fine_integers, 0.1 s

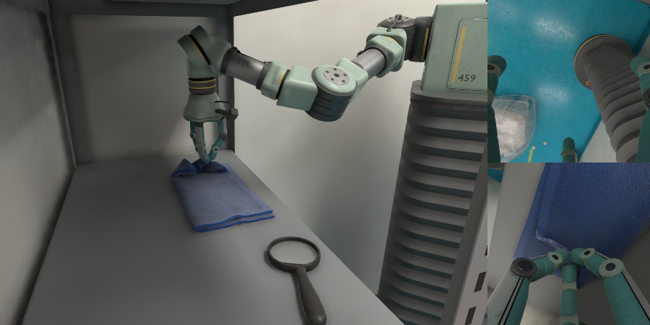R 444 -569 1018, -10 -2 -99, 68 -73 -5, 5, tips 0 -9 148, 8 6 149, -10 7 149. L 418 141 1151, 0 0 -100, 0 -100 0, 142, tips 0 82 147, 71 -41 147, -71 -41 147. Camera 1093 -154 1275, -84 -42 -34, -44 90 0
44422,-56921,101813,-29004,-11489,1579,484,0,-873,14804,834,571,14899,-1043,674,14888,41831,14127,115116,-31416,-44,47,14210,0,8201,14657,7109,-4105,14653,-7109,-4104,14653

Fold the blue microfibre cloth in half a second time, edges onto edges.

40676,-57511,101643,-29540,-10382,377,294,0,684,14009,-1112,-669,13687,802,-452,13728,41810,14132,115132,-31428,-51,39,14210,0,8201,14657,7110,-4105,14652,-7109,-4104,14653
